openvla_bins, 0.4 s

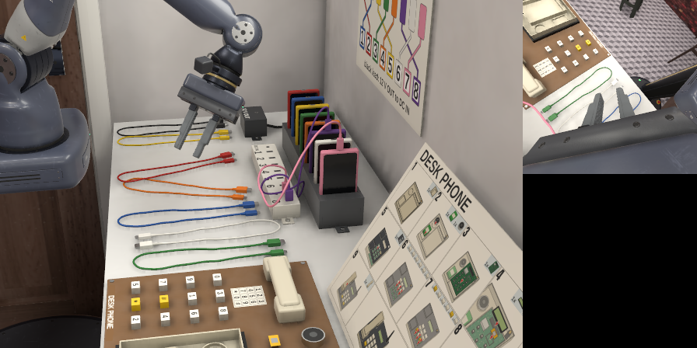R -131 -49 1340, -43 90 -2, -90 -43 8, 26. Base. Camera 1535, -1 -90 -44

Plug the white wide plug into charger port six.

102 144 119 97 214 148 61 128 128 128
